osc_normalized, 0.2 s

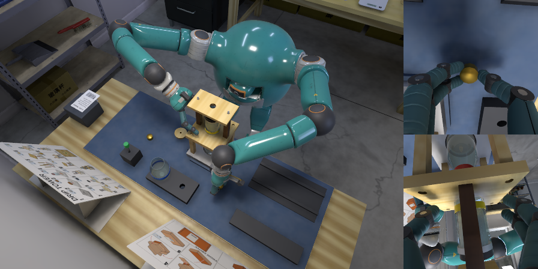R 430 -80 203, 8 76 -64, -98 18 9, 92, tips 0 -55 146, 12 54 146, -12 54 146. L 589 46 51, 1 -1 -100, 98 -17 1, 18, tips 0 18 145, 12 -18 147, -12 -18 147. Base. Camera 913 129 943, -48 -22 -85, -37 93 -3

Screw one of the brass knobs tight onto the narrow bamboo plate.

[0.000, 0.000, 0.000, 0.000, 0.000, 0.000, -0.46, 0.000, 0.000, 0.000, 0.000, 0.000, 0.000, 0.000, 0.000, 0.000, 0.032, 0.000, 0.253, 0.000, 0.000, 0.000, 0.95, 0.000, 0.000, 0.000, 0.000, 0.000, 0.000, 0.000, 0.000, 0.000, 0.000, 0.000, 0.000]
